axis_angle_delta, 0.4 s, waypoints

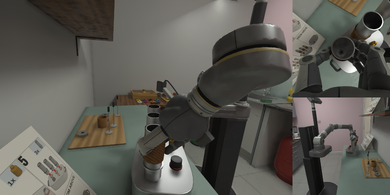R 422 563 207, 42 -44 -79, -72 -70 0, 54, tips 0 -37 175, 30 32 177, 0 40 178, -30 31 177. Base. Camera 446 896 419, 2 -97 -24, -100 -3 4

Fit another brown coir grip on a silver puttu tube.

position: 0.1 -0.1 -2.5; gripper: 3.9; thumb: 0.0 2.7 -0.8; index: 0.0 -1.2 -0.3; middle: 0.0 -2.3 -0.5; ring: 0.0 -1.1 -0.2
